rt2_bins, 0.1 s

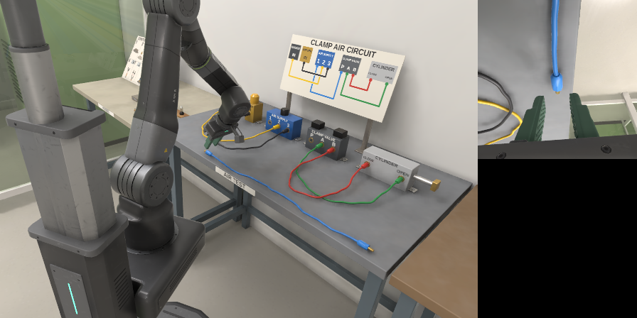R 462 -12 53, 23 48 -84, -90 43 0, 29. Base. Camera -554 -466 603, 83 28 -48, 34 -94 4

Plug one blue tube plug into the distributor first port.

0 129 130 120 128 128 127 189 128 128 128
